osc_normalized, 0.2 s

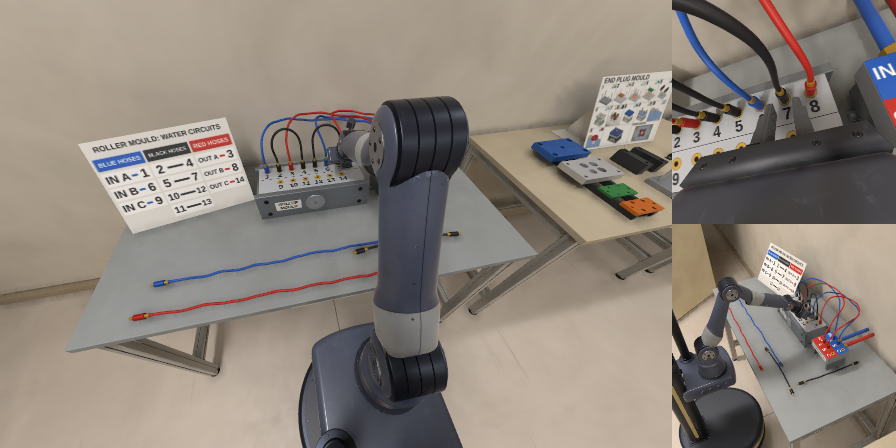R 693 -13 946, 71 0 -70, 0 -100 0, 25. Base. Head -11 50. Camera 17 138 1425, 62 -13 -77, -20 -98 0

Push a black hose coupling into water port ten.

[-0.198, 0.000, 0.186, -0.009, 0.095, 0.000, 0.54, 0.000, 0.000, 0.000, 0.000, 0.000]
